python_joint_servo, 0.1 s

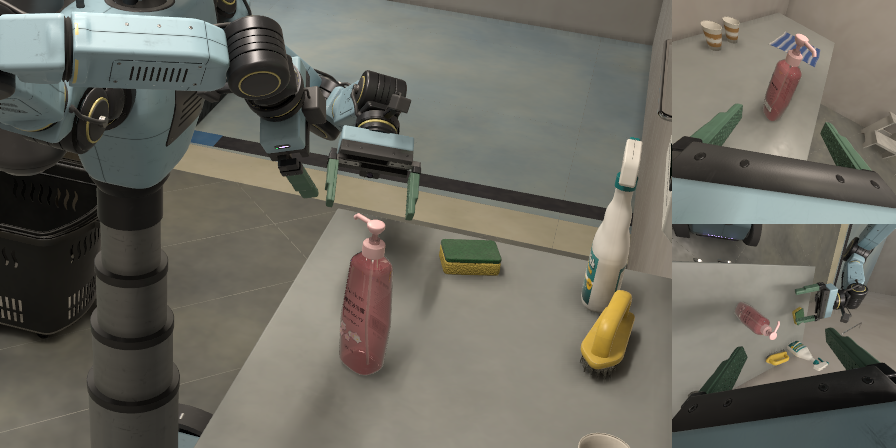R joints -4 124 18 118 -23 58 9, 356 -232 1269, 15 62 -77, -28 78 56, 110. L joints 37 30 -41 121 -109 61 -8, 399 -18 1085, 19 -87 -45, -96 -27 11, 110. Torso joints 355. Camera 689 -1436 1893, -20 84 -51, 96 28 8
right.servo_j([-0.071, 2.164, 0.318, 2.054, -0.408, 1.015, 0.164])
right.gripper.move(0.110)
left.servo_j([0.652, 0.519, -0.721, 2.120, -1.898, 1.059, -0.142])
left.gripper.move(0.110)
torso.move(0.355)

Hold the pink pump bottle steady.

right.servo_j([-0.159, 2.345, 0.325, 2.030, -0.360, 0.953, 0.331])
left.servo_j([0.602, 0.437, -0.808, 2.025, -2.040, 0.966, -0.226])
